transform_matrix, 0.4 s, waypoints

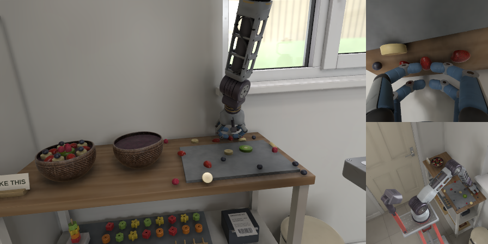R 301 -682 15, -10 -50 -86, 98 -19 -1, 15, tips 18 -17 131, 18 14 131, -18 11 129, -18 -11 129. Camera 559 118 329, -8 -95 -29, -99 10 -5
matrix: 0.160 0.982 -0.100 0.301 0.847 -0.188 -0.498 -0.682 -0.507 -0.005 -0.862 0.015; gripper: 0.015; thumb: 0.018 -0.017 0.131; index: 0.018 0.014 0.131; middle: -0.018 0.011 0.129; ring: -0.018 -0.011 0.129

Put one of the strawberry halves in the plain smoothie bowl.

matrix: 0.198 0.972 -0.123 0.334 0.838 -0.233 -0.494 -0.653 -0.509 -0.005 -0.861 0.063; gripper: 0.000; thumb: 0.018 -0.013 0.130; index: 0.018 0.010 0.129; middle: -0.018 0.010 0.129; ring: -0.018 -0.010 0.129
